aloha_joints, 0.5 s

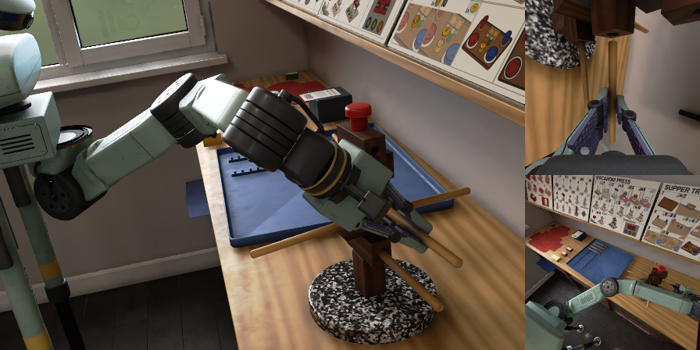R joints 36 119 103 53 105 97 4, 680 -558 200, 70 5 -71, 71 5 71, 10. Torso joints 587. Base. Camera 384 -1121 564, 19 90 -39, 96 -26 -13
[0.632, 2.070, 1.803, 0.926, 1.827, 1.685, 0.067, 0.09, 0.587, 0.000, 0.000, 0.000]

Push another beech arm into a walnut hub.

[0.573, 2.069, 1.751, 1.007, 1.845, 1.708, 0.040, 0.00, 0.588, 0.000, 0.000, 0.000]
